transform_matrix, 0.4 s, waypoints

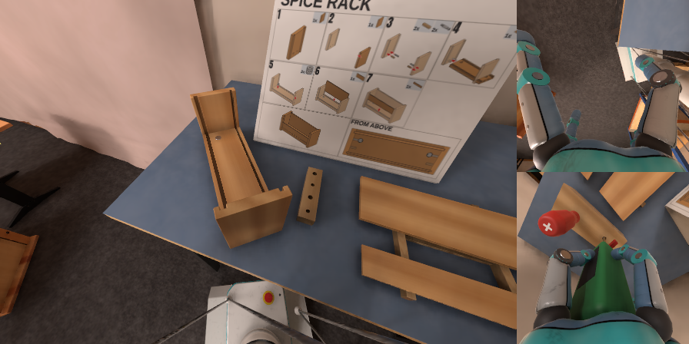R 186 -534 199, -3 2 -100, 90 -44 -4, 35, tips 0 -23 122, 24 0 122, 0 25 122, -24 0 122. L 299 337 206, 2 0 -100, 42 -91 1, 112, tips 0 63 123, 96 0 109, 0 -63 124, -95 0 109. Base. Head -5 52. Camera 151 -7 309, 61 -5 -79, -9 -100 0
right matrix: 0.438 0.899 -0.035 0.186 0.899 -0.437 0.020 -0.534 0.003 -0.040 -0.999 0.199; gripper: 0.035; thumb: 0.000 -0.023 0.122; index: 0.024 0.000 0.122; middle: 0.000 0.025 0.122; ring: -0.024 0.000 0.122
left matrix: 0.908 0.419 0.023 0.299 0.419 -0.908 -0.003 0.337 0.020 0.013 -1.000 0.206; gripper: 0.112; thumb: 0.000 0.063 0.123; index: 0.096 0.000 0.109; middle: 0.000 -0.063 0.124; ring: -0.095 0.000 0.109
base: 0.000 0.000 0.000
head: -0.089 0.907

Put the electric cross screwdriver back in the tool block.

right matrix: 0.438 0.898 -0.036 0.186 0.899 -0.437 0.021 -0.534 0.003 -0.042 -0.999 0.190; gripper: 0.020; thumb: 0.000 0.009 0.100; index: -0.019 0.001 0.087; middle: 0.000 -0.019 0.087; ring: 0.019 0.001 0.088
left matrix: 0.908 0.419 0.024 0.299 0.419 -0.908 -0.004 0.337 0.020 0.013 -1.000 0.206; gripper: 0.113; middle: 0.000 -0.064 0.124; ring: -0.097 0.000 0.108
head: -0.091 0.908
